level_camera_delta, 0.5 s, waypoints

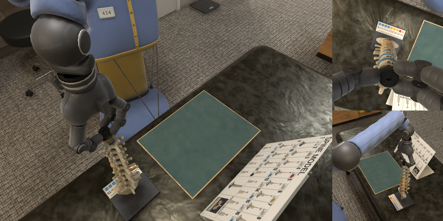R -157 459 283, 0 100 1, 54 0 84, 15, tips 0 -21 158, 15 17 159, -15 17 159. Base. Camera 1551, -2 79 61, 100 3 0

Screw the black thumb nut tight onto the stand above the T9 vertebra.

R501501502499606500485t500506497i500498499m500495498 B500500500
